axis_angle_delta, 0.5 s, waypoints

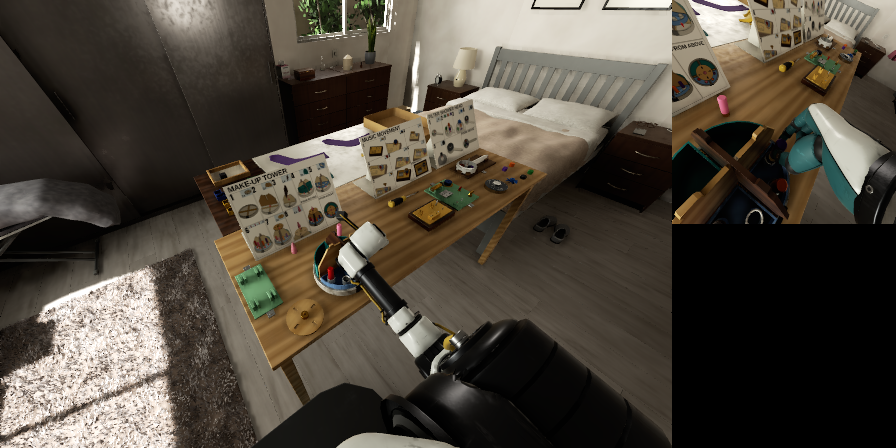R 447 -462 118, 33 9 -94, 27 -96 0, 5, tips 15 32 124, 16 60 125, 7 45 63, -10 43 56, -22 42 51. Base. Head -34 43. Camera 38 -91 743, 61 -39 -69, -56 -83 -3

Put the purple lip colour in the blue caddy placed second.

position: 0.1 0.3 -0.2; rotation: -0.14 0.90 0.41 0.1; gripper: 0.0; thumb: 0.4 3.5 -1.6; index: 0.7 -3.3 -1.8; middle: 0.0 0.0 0.0; ring: 0.0 0.0 0.0; little: 0.0 0.0 0.0
base: 0.0 0.0 0.0
